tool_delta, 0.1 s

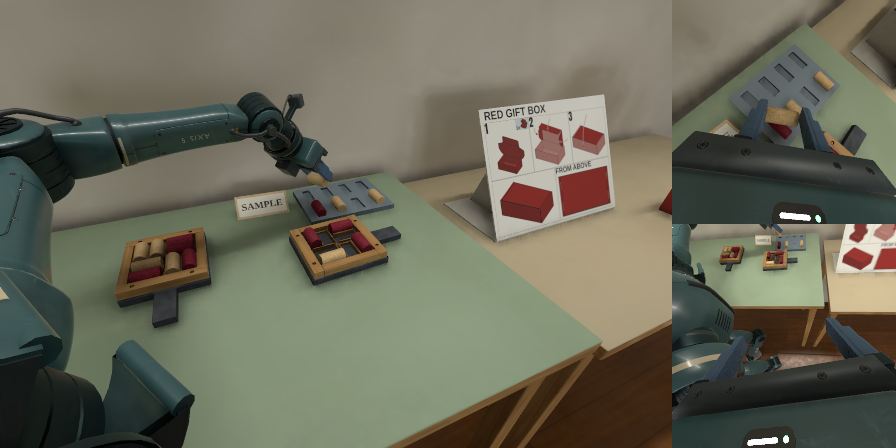R 358 33 -67, -38 62 69, 83 -10 55, 110. L -41 292 636, 39 72 57, 82 1 -57, 45. Base. Head 34 34. Camera 1248, 0 56 83, 100 0 0

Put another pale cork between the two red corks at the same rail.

L491521491513500486494 B500500500
